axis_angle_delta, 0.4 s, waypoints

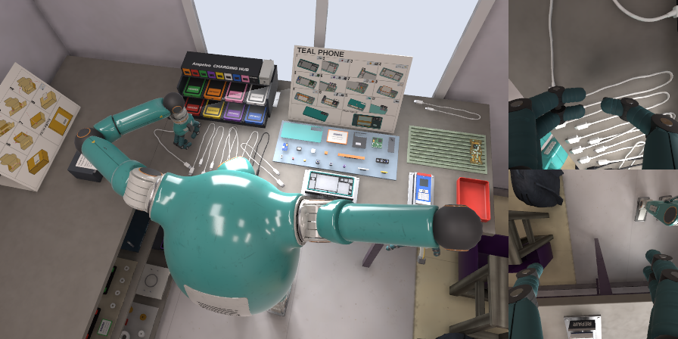R 94 -546 59, 0 1 -100, 0 100 1, 126, tips 0 -75 146, 12 74 147, -12 74 147. L 370 294 66, -2 -2 -100, 91 -42 -1, 17, tips 0 17 129, 12 -16 131, -12 -17 131. Base. Camera -354 -241 1348, 44 18 -88, 21 -97 -9

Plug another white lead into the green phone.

right position: 0.0 0.0 0.0; index: 0.0 0.0 0.0; middle: 0.0 0.0 0.0
left position: -2.5 -2.6 -0.5; rotation: -0.01 -0.01 -1.00 36.8; gripper: 1.8; thumb: 0.0 0.1 0.0; index: 0.0 -0.1 0.0; middle: 0.0 0.0 0.0
base: 0.0 0.0 0.0
